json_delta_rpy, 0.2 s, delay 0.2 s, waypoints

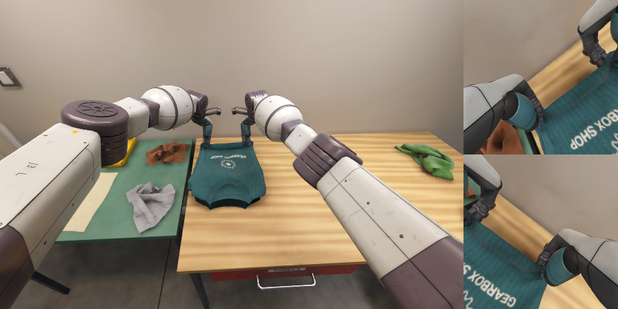R 947 -80 898, -35 -4 -94, 93 12 -35, 3, tips 15 52 152, 30 73 153, 7 78 154. L 938 127 898, -35 2 -94, -94 5 35, 2, tips 23 -52 153, 24 -75 155, 6 -72 153. Base. Head 0 41. Camera 163 0 1509, 75 0 -66, 0 -100 0

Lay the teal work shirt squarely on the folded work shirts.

{"right": {"position": {"x": 3.4, "y": -0.6, "z": -8.6}, "rotation": {"roll": -0.5, "pitch": 0.7, "yaw": 0.0}, "grip": 0.01, "thumb": {"thumb_x": 11.0, "thumb_y": 36.2, "thumb_z": -17.9}, "index": {"index_x": -1.1, "index_y": -21.6, "index_z": -9.4}, "middle": {"middle_x": -0.9, "middle_y": -12.8, "middle_z": -5.2}}, "left": {"position": {"x": 3.1, "y": 0.5, "z": -9.5}, "rotation": {"roll": 0.0, "pitch": 1.1, "yaw": 0.1}, "grip": 0.00, "thumb": {"thumb_x": 2.8, "thumb_y": -37.0, "thumb_z": -18.2}, "index": {"index_x": 4.5, "index_y": 27.8, "index_z": -11.8}, "middle": {"middle_x": 0.3, "middle_y": 7.4, "middle_z": -3.3}}, "base": {"forward": 0.1, "left": -0.2, "turn_left": 0.0}, "head": {"pan": -0.2, "tilt": 0.0}}
